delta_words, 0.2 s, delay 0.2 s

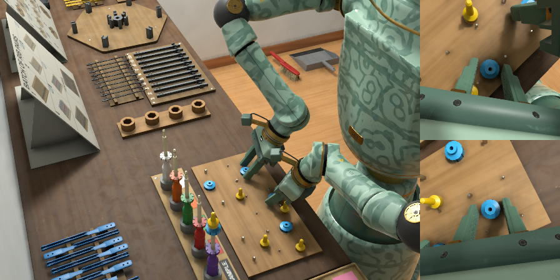R 100 922 928, -50 87 -6, -12 0 99, 39. L 167 923 832, -42 87 28, 55 0 83, 39. Base. Camera 1706, 0 66 75, 100 0 0

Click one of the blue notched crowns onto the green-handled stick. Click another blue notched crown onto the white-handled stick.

R right 0 close 39 L right 0 close 39 B500500500
